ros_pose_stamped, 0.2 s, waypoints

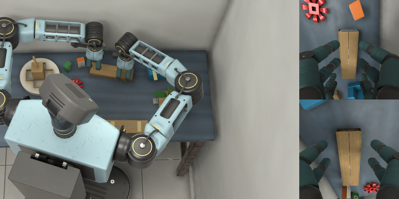R 470 -67 843, 0 0 -100, -99 -12 0, 72, tips 19 -44 131, 19 44 131, -19 44 131, -19 -44 131. L 454 51 878, 0 0 -100, 99 13 0, 31, tips 19 24 131, 19 -23 131, -19 -24 131, -19 23 131. Base. Camera -336 -277 2667, 36 4 -93, 29 -96 7
right_pose: {position: {x: 0.4696, y: -0.0665, z: 0.8429}, orientation: {x: 0.747, y: -0.665, z: 0.000, w: 0.000}}
right_gripper: {position: 0.0716}
right_thumb: {thumb_x: 0.0188, thumb_y: -0.0438, thumb_z: 0.1310}
right_index: {index_x: 0.0186, index_y: 0.0441, index_z: 0.1314}
right_middle: {middle_x: -0.0186, middle_y: 0.0442, middle_z: 0.1310}
right_ring: {ring_x: -0.0186, ring_y: -0.0441, ring_z: 0.1312}
left_pose: {position: {x: 0.4542, y: 0.0510, z: 0.8780}, orientation: {x: 0.659, y: 0.752, z: 0.000, w: 0.000}}
left_gripper: {position: 0.0311}
left_thumb: {thumb_x: 0.0185, thumb_y: 0.0238, thumb_z: 0.1309}
left_index: {index_x: 0.0186, index_y: -0.0235, index_z: 0.1312}
left_middle: {middle_x: -0.0186, middle_y: -0.0239, middle_z: 0.1312}
left_ring: {ring_x: -0.0186, ring_y: 0.0230, ring_z: 0.1307}
base: {forward: 0.0000, left: 0.0000, turn_left: 0.000}

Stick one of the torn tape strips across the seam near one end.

right_pose: {position: {x: 0.4697, y: -0.0662, z: 0.8601}, orientation: {x: 0.747, y: -0.665, z: -0.001, w: 0.002}}
right_gripper: {position: 0.0721}
right_thumb: {thumb_x: 0.0188, thumb_y: -0.0440, thumb_z: 0.1316}
right_index: {index_x: 0.0186, index_y: 0.0444, index_z: 0.1313}
right_middle: {middle_x: -0.0186, middle_y: 0.0443, middle_z: 0.1309}
right_ring: {ring_x: -0.0186, ring_y: -0.0442, ring_z: 0.1312}
left_pose: {position: {x: 0.4542, y: 0.0512, z: 0.8785}, orientation: {x: 0.659, y: 0.752, z: 0.000, w: 0.001}}
left_thumb: {thumb_x: 0.0185, thumb_y: 0.0235, thumb_z: 0.1309}
left_index: {index_x: 0.0186, index_y: -0.0239, index_z: 0.1311}
left_middle: {middle_x: -0.0186, middle_y: -0.0240, middle_z: 0.1314}
left_ring: {ring_x: -0.0186, ring_y: 0.0232, ring_z: 0.1307}
base: {forward: 0.0001, left: 0.0000, turn_left: 0.000}
